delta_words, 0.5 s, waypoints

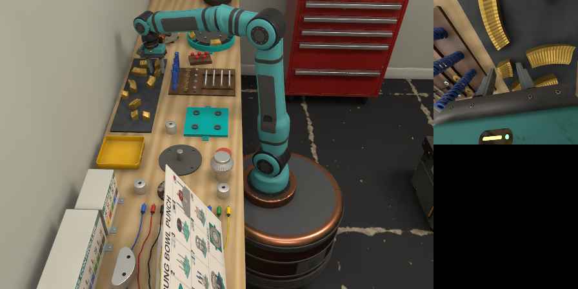R -260 1027 1635, 12 99 -2, -97 12 22, 44. Camera 1061, 1 67 74, 100 -1 0

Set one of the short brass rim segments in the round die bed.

R down 4 tipaway 0 close 40
